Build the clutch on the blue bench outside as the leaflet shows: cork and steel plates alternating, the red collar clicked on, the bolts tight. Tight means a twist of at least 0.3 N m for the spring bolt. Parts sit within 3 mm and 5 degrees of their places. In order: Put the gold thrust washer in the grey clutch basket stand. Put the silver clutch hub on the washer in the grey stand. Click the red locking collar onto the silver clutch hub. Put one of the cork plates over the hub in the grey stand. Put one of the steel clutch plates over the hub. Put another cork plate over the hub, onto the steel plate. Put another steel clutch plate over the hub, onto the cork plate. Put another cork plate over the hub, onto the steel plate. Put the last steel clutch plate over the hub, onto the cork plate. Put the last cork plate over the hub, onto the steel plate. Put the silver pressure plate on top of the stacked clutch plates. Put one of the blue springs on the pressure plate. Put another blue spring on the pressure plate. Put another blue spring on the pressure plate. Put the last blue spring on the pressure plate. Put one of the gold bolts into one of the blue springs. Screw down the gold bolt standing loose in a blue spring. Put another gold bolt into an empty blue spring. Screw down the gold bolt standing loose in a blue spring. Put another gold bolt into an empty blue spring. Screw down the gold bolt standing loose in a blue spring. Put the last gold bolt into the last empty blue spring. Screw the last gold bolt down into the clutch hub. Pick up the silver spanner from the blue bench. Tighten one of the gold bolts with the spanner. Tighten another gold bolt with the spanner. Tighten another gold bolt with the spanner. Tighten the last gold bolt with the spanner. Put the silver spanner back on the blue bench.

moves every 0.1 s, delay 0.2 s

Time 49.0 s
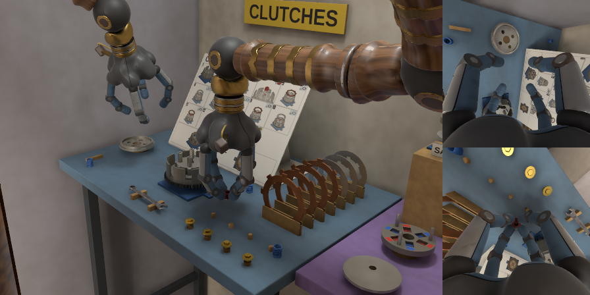C522 R505608460501600500439500580017t500482677i518500677m500518677r482500677e566526377 L453587532514588545488457589077t500548679i548500679m500451679r451500679e366456479

R470471544501497500500e467472544
R472474544501497500500e463474540
R475484539501497501500e461480532
R479495531501497501500e464486524
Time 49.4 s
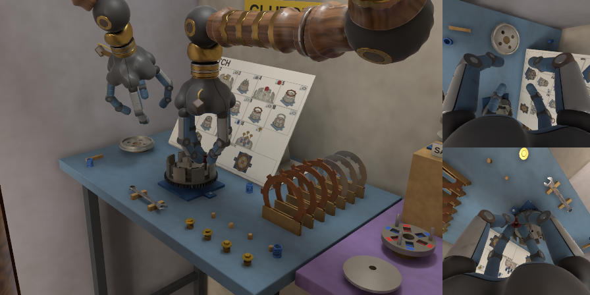C522 R492596481501600499436501577017t500482677i518500677m500518677r482500677e552514396 L453587532514588545488457589077t500548679i548500679m500451679r451500679e366457479

R487505519502498500500e473493515
R495510509
R500507503
hold
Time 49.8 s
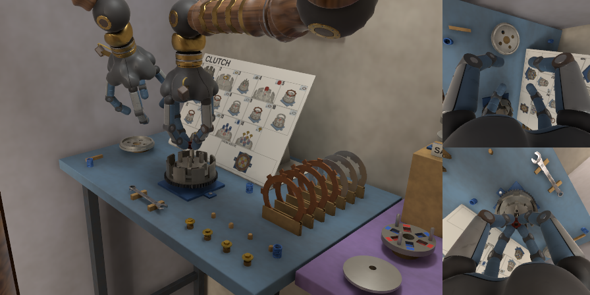C522 R486597491501600500434501575017t500482677i518500677m500518677r482500677e541510403 L453587532515588545488457589077t500548679i548500679m500451679r451500679e366456479

hold
hold
R500506498500500500500
R500512497
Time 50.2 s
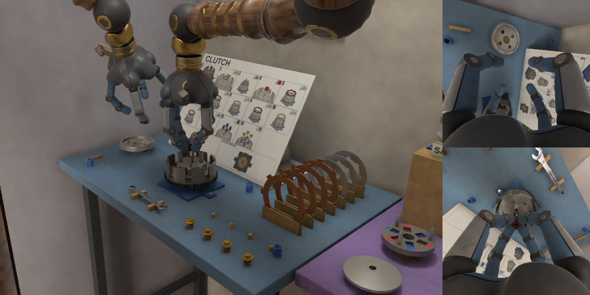C522 R486598491501600501434500575017t500482677i518500677m500518677r482500677e540511403 L453587532514588545488457589077t500548679i548500679m500451679r451500679e366456479

R500513497
R501511498500500500500
R501508499
R500506498i486499493
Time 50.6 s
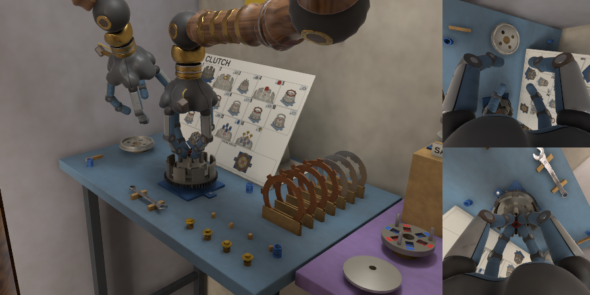C522 R486604491501600500434500575017t500482677i518500677m500518677r482500677e538513402 L453587532514588545488457589077t500548679i548500679m500451679r451500679e366456479

R500504497
hold
Rm501487493
hold
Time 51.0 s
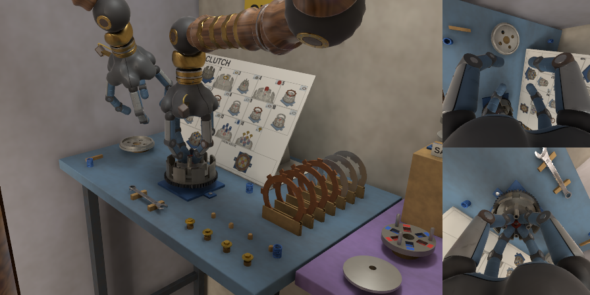C522 R486605491501600500434500575017t500482677i518500677m500518677r482500677e538514402 L453587532514588545488457589077t500548679i548500679m500451679r451500679e366456479

Rt500507497i490499495m501490495r511500494
Rt500502499i496500498m500496498r504500498
Rt500499500i501500500m499500500r499500500
R500496498i500500499
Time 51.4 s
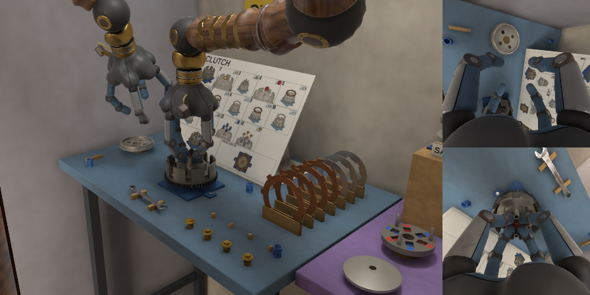C522 R486605491501600500434500575017t500481678i518500677m500518677r481500677e538514402 L453587532514588545488457589077t500548679i548500679m500451679r451500679e366456479

R500493498i499500500m500499500r501500500
R500490498t500501499
R500490498i499500500m501498499r502500499
R501493499
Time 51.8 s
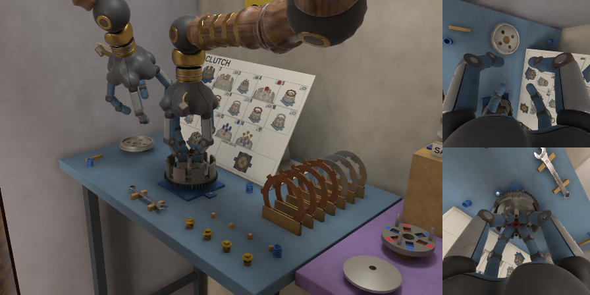C522 R486603491501600500434500575020t500480677i519500678m499520678r480500678e538513402 L453587532515588545488457589077t500548679i548500679m500451679r451500679e366456479

R501497499t500502500i498500499r503500499
Rr503500499
Rm500498498
Rt500502499i498500498m500497498r503500498
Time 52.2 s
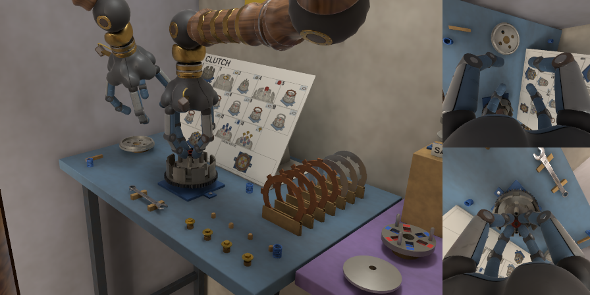C522 R486602491501600500434500575019t500481678i519500678m500520677r480500678e539513402 L453587532514588545488457589077t500548679i548500679m500451679r451500679e366456479

Rt500504498i493500496m500494497r507500496
Rt500517490i475500485m500476486r525500484
Rt500528480i460500470m500462471r540500469
Rt500531477i457500464m500458466r544500464
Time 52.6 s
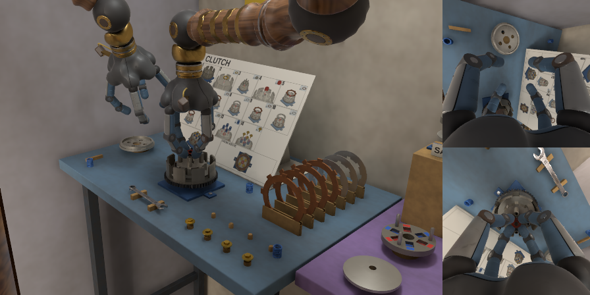C522 R486602491501600500434500575016t500482677i518500677m500518676r482500677e539513402 L453587532514588545488457589077t500548679i548500679m500451679r451500679e366456479

Rt500525481i461501466m501464469r539501467
R500501498
R500504498
R500507499
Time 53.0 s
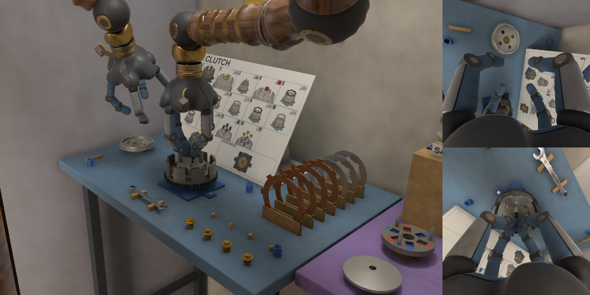C522 R486602491501600500434500575005t500487674i514499675m500513674r486499675e539513402 L453587532514588545488457589077t500548679i548500679m500451679r451500679e366456479

R501509499
R501510499
R501513499
R501514499
